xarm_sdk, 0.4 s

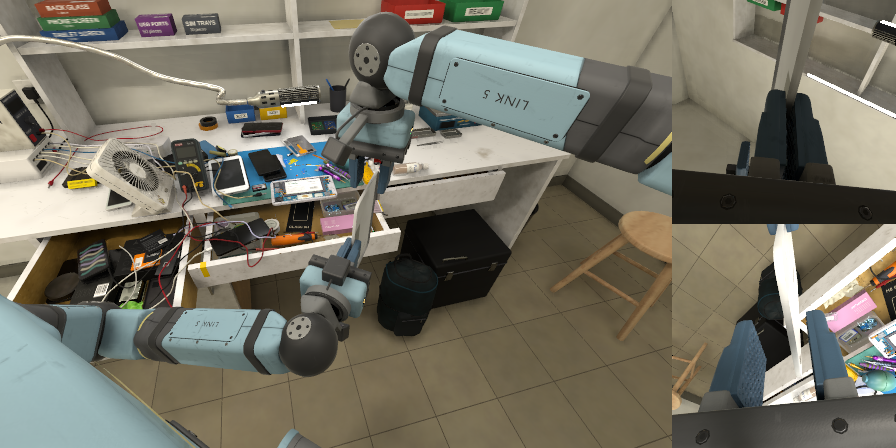R 500 200 283, 0 0 -100, -17 99 0, 32. L 446 199 168, 98 18 -1, -18 98 3, 4. Camera 139 43 554, 62 38 -69, 52 -86 0
right.set_servo_cartesian([500.4, 200.1, 283.3, -179.8, -0.2, -170.1])
right.set_gripper_position(287)
left.set_servo_cartesian([446.0, 198.8, 167.8, 110.1, 88.4, 120.3])
left.set_gripper_position(32)

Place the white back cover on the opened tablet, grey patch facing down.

right.set_servo_cartesian([499.8, 136.0, 324.5, -179.8, -0.1, -170.1])
left.set_servo_cartesian([501.0, 266.4, 144.1, 108.1, 64.3, 123.4])
left.set_gripper_position(1)
